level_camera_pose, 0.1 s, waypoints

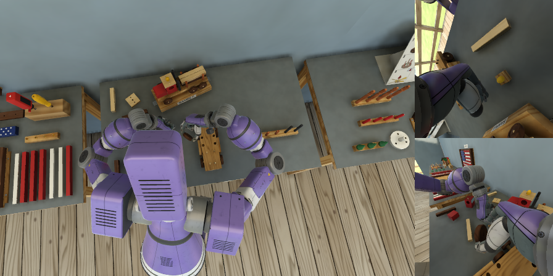R -88 989 264, -32 82 -47, -78 5 63, 27, tips 15 17 124, 15 74 125, 6 44 63, -10 43 56. L -194 1101 367, 31 66 68, -43 -54 72, 0, tips 21 -44 80, 17 -48 125, 6 -44 75, -10 -40 66. Base. Camera 1181, 0 97 25, 100 0 0
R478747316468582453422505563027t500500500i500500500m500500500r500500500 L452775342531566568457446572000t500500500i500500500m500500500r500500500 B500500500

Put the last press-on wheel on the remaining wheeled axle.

R486748322461575447434517573012t501516497i502485497 L461779341546558567471438573000m500500501
